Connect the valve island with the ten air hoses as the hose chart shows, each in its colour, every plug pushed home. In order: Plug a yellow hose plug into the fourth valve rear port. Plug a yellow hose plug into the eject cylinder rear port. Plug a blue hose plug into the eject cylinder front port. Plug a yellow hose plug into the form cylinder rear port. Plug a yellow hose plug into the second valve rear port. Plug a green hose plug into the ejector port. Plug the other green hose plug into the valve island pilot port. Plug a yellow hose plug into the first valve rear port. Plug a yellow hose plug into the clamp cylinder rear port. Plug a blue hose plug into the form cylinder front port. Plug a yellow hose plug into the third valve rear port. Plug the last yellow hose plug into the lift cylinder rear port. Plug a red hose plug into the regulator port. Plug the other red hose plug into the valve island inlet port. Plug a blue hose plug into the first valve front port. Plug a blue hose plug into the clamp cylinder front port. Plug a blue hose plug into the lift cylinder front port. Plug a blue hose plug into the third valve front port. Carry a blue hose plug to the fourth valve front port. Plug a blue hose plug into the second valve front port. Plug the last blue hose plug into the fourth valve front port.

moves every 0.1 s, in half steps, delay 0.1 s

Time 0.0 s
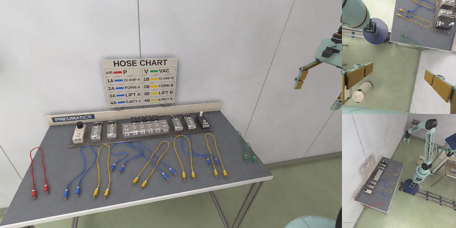C534 R663591428500600500475500597176e626433343

hold
B500495500
B500483500
B499468500
B499457500
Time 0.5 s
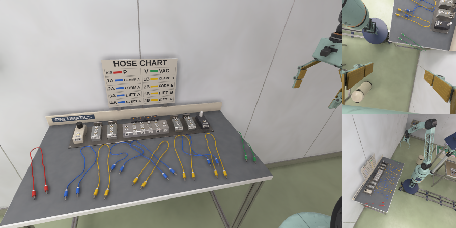C534 R662591432500600501475499597176e625433346

B499455500
B499461500
B500474500
hold
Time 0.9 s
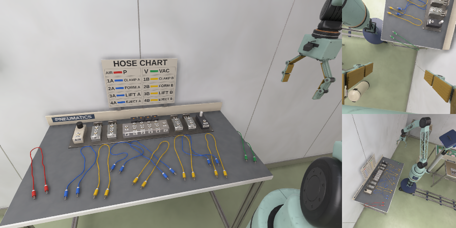C534 R658591451500600500475500597176e621433364

hold
R499500496500502500460 B500501500
R481508493498508501460
R462518487493514504460
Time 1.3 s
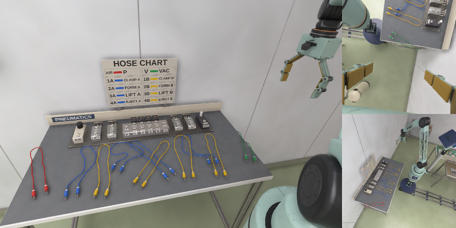C534 R657591451500600499477501597176e620433367

R442526474490522506460
R426534472488530505460
R417538470484532507460
R416538466482532506460
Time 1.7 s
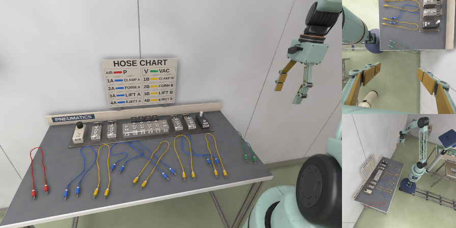C534 R643597446496600492495508600128e617434370

R416540466482532506460
R414540465480532506460
R414540465479532503460
R412540465479532503466
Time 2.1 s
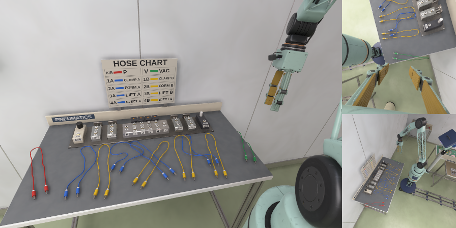C534 R625606438491598480520522596071e612436377

R412538463479530501500
R412540463478530499500
R410542464476530496500
R412540465477528495500
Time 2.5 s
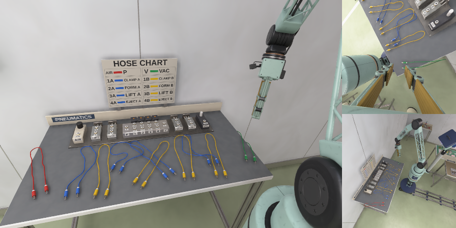C534 R605615429488594467542535584045e606441386

R412540463477528495500
R410542462475528492500
R410542464476526488500
R408542464477524486500
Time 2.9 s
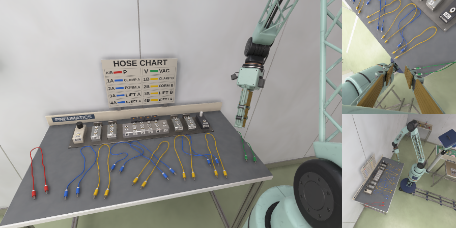C534 R586624421488588454562543566045e596448398

R408540462477524484500
R410542464477524482500
R408542464480522481500
R406544463482522479500
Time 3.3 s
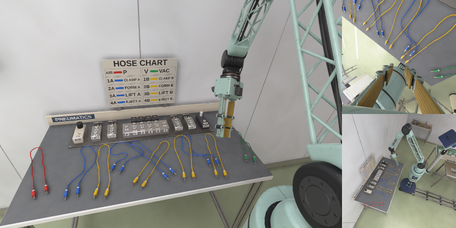C534 R566633413493580441578541547045e580458410

R406544462483520475500
R408544462484520474500
R408546464486520474500
R412548465488518474500
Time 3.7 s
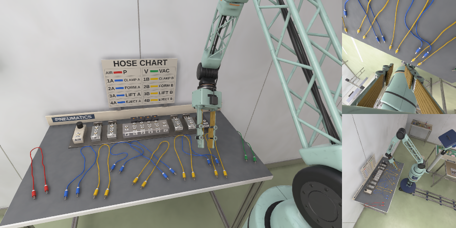C534 R545643404501573432591527530045e560470418

R414554465490518473500
R421558469492520473500
R443552478493518478500
R466542488495514485500
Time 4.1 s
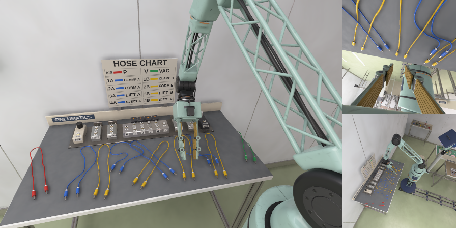C534 R528655396509567426598506518045e538485423

R485530494497512493500
R496518499499508498500
R501508502
R498504501502504500500
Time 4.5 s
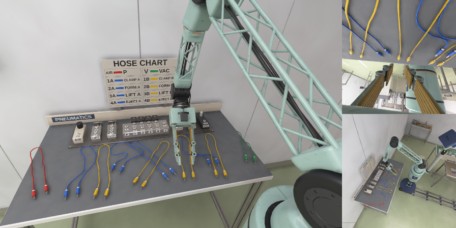C534 R525660395509564424599500512045e533494427

hold
hold
R500500500
hold
R500502498500500500478
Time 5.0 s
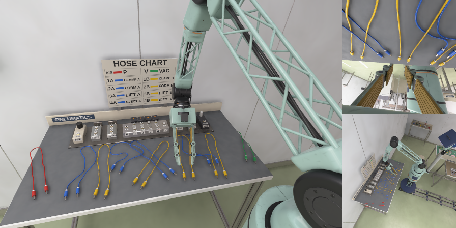C534 R525661395508565424599500510045e533493427

R500512492
R499522485500502500500
R498538481
R500548484500504502500
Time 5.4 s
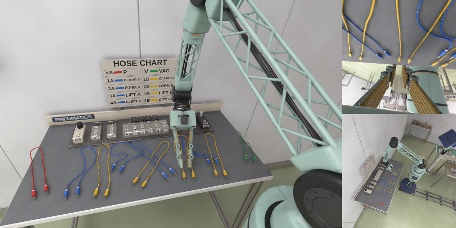C534 R525664393507564424600500509023e533495428

R498542489
R500528498
R498516500
R500510500
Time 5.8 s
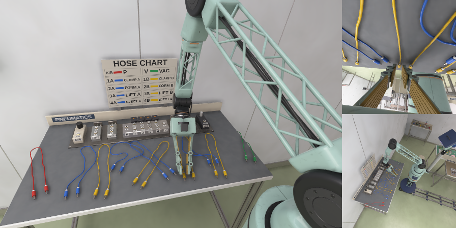C534 R525672391506564423600500508023e531503432

R500506500
hold
hold
R500500500500500500477
hold
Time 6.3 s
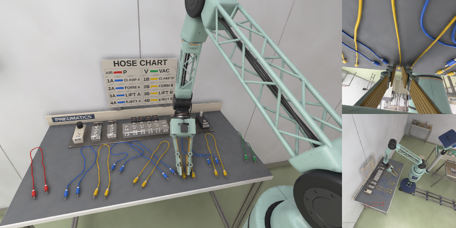C534 R525673391506564424600501508022e531504432

hold
hold
hold
hold
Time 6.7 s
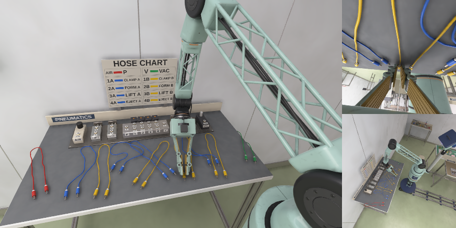C534 R525673391506564423600501508012e531504432

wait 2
R500482500508500502500
R500462502516500504500
R499448506524500504500
R495442513530500505500
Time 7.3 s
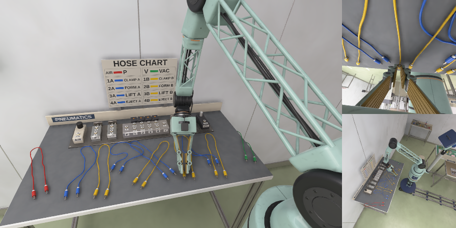C534 R525669391505568427600502508012e532497429

R489438520533500508500
R487440530535498508500
R483448539535498508500
R479454546536498506500
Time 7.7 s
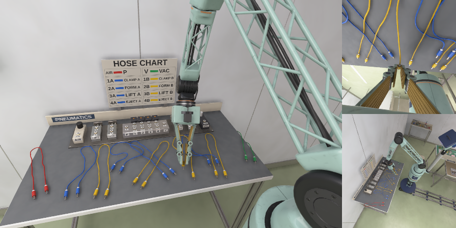C534 R523657396500584446599506509012e537472411

R475462554536500506500
R472470559537500509500
R469478569539498509500
R466482574539498507500
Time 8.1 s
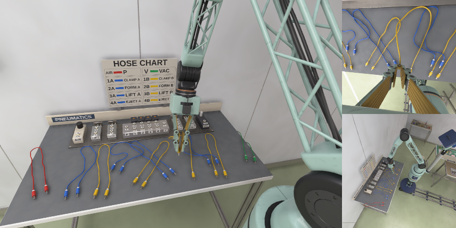C534 R517648407495595470599509511012e541457396

R463486578539500507500
R462486582539500507500
R462486583541498508500
R459486585542498506500
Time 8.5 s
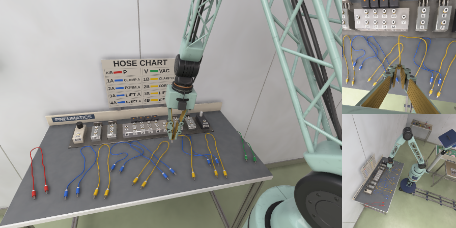C534 R509645424489599497598511515012e541451388

R461486585542500506500
R461488587540500505500
R459488589542500504500
R456488590542502504500
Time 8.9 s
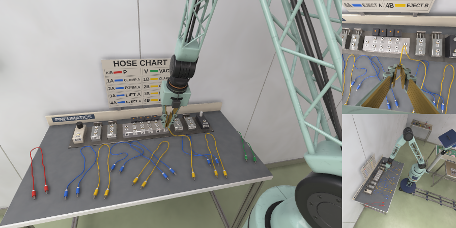C534 R501642442485596524598511519012e537451386

R456498592543502502500
R455512596541500501500
R460536583537500499500
R474558560531498497500
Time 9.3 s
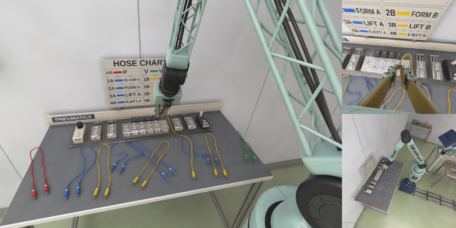C534 R491641463483585549597507521012e528458389

R484558533526498496500
R493542513515500497500
R500524500507500497500
R502518500
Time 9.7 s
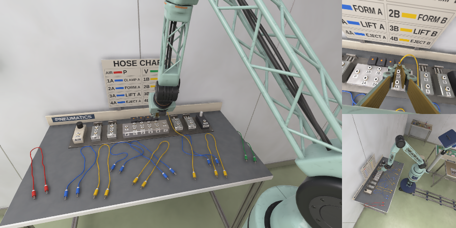C534 R487651472485576563597501523012e516472398

hold
hold
hold
hold
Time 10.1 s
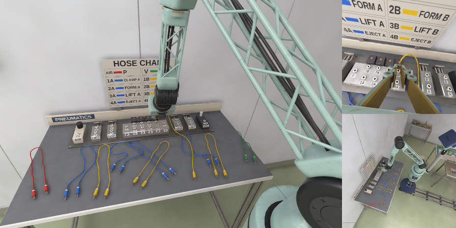C534 R487653472485576563597500523012e515474399

R500512498
R500520498
R500524500
R500518500
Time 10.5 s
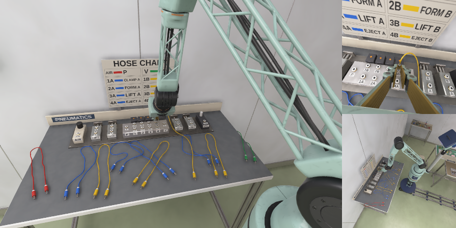C534 R487657471485576563597500523012e514476400

R500510500
hold
hold
R500510500
